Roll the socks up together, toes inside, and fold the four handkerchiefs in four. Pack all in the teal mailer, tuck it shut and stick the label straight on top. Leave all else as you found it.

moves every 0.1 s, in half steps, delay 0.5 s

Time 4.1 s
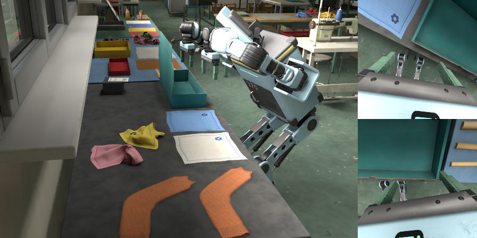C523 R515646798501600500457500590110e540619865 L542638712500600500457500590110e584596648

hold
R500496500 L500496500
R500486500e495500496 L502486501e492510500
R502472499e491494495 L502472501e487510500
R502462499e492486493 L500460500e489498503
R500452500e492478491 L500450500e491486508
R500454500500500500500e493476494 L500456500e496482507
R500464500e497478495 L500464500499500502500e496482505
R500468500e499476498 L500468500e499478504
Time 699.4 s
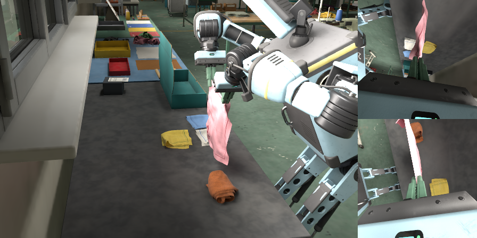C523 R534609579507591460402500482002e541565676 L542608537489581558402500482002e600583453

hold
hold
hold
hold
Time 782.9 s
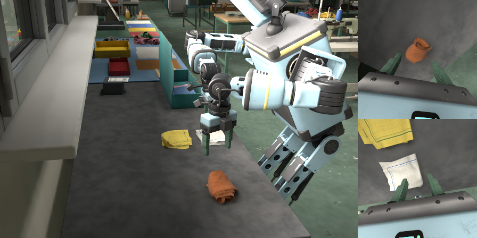C523 R536661624501600500482500598050e521590697 L534641512500600500582500557080e610589502

R504536501
R500526500
R500522500
R500522500
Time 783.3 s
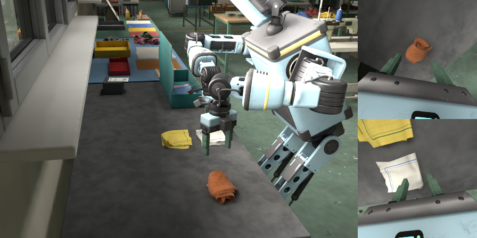C523 R537666624501600500480500598047e521593697 L534641512500600500582500557080e610589502

R500514500
hold
hold
hold
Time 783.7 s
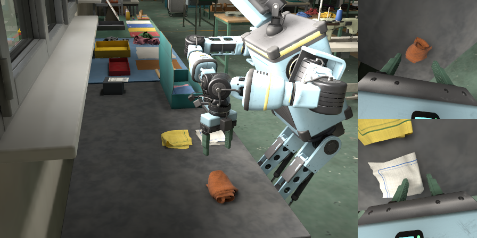C523 R538674624501600500479500598047e521597696 L534641512500600500582500557080e610589502

hold
R499500502499498502500
R499502502
R500504500499500502500
hold
R500504500
R500504500
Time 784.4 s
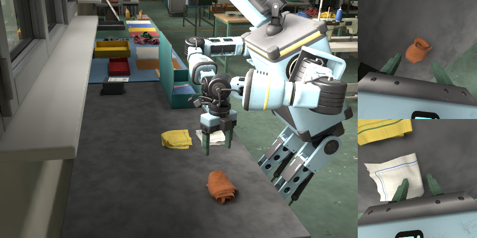C523 R538676624501600500479500598047e521598696 L534641512500600500582500557080e610589502

R500504500
R500504500500500500495
R501504498
R501504496500500500495
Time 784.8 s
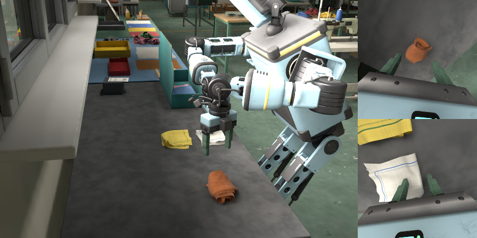C523 R538676625500600500478500598047e521599695 L534641512500600500582500557080e610589502

R501504496
R502504494500500500494
R502502494
R502502494500500500495
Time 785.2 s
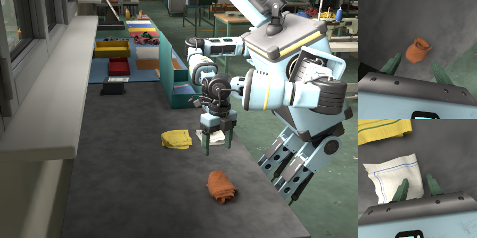C523 R537677625500600500478500598042e521599695 L534641512500600500582500557080e610589502

R501502496
R501502496500500500493
R502504494
R502502494500500500495
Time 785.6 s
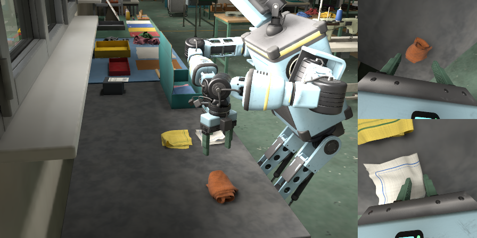C523 R538678623500600500478500598031e521600694 L534641512500600500582500557080e610589502

R502502494
R500504494500500500495
R502504494
R501502496500500500495
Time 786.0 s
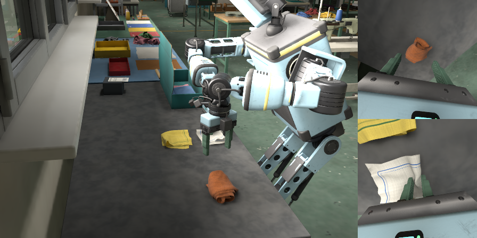C523 R538678623500600500478500598020e521600693 L534641512500600500582500557080e610589502

R502502494
R502504494
R502504494
hold
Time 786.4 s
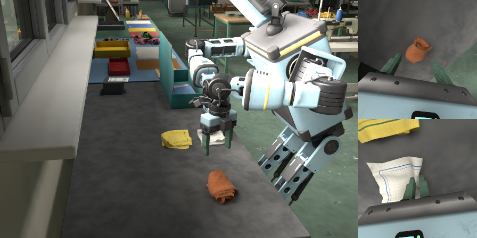C523 R538678621500600500479500598011e522600692 L534641512500600500582500557080e610589502

R501504498
hold
hold
R500502500
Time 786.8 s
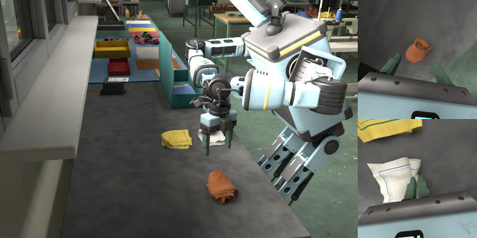C523 R539678620500600500479500598008e522600691 L534641512500600500582500557080e610589502

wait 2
R501482498
R499462496
R498454493502500501500
R500454494
R499450496
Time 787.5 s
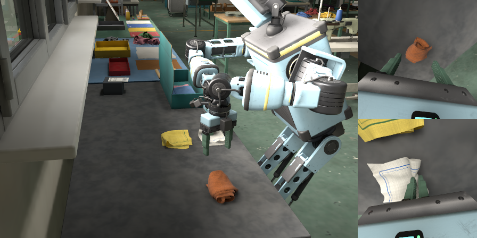C523 R539678620500600500479500598008e522601691 L534641512500600500582500557080e610589502

R499448496
R499450496500502500500e501466502
R499450496
R497448495
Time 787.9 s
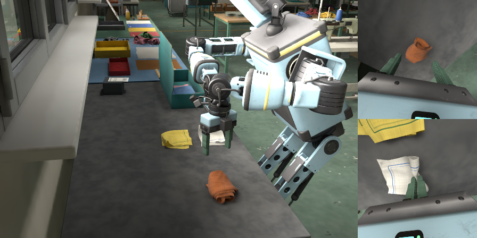C523 R539669619500600500478499598004e522596690 L534641512500600500582500557080e610589502

R497448495501502498500
R497448497
R496450501
R491458522
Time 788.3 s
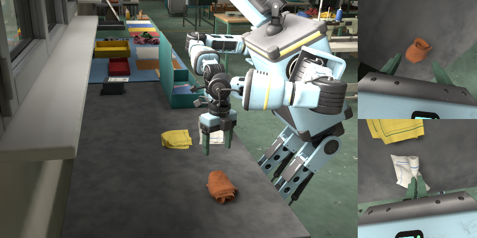C523 R538659618499600500479500598004e522591691 L534641512500600500582500557080e610589502

R487466546500502500500e497476547
R483468558e497476562
R485468560
R485468558
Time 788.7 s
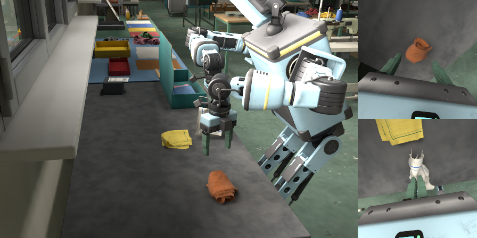C523 R538646617500600500480500598004e523584691 L534641512500600500582500557080e610589502

R483468558502502501500
R483468558
R483468558500502500500
R484478562498500499500
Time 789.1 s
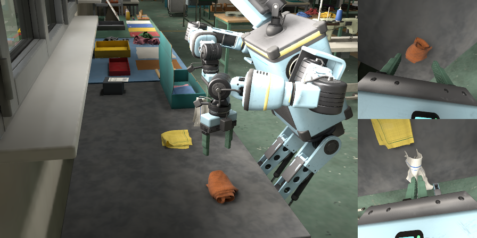C523 R535640627500600500481500598004e522580700 L534641512500600500582500557080e610589502

R485486566496500499500e515496577
R484492568496500499500
R484492568494500498500
R485492566494500498500
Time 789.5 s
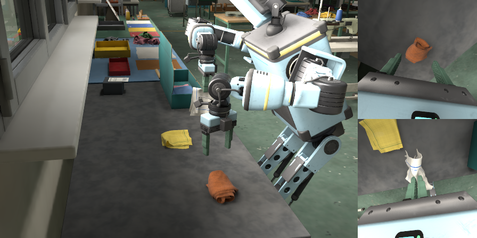C523 R532633639499600500482500598004e523577713 L534641512500600500582500557080e610589502

R483490566496500499500
R482490568496500499500
R486492563496500499500
R493496540
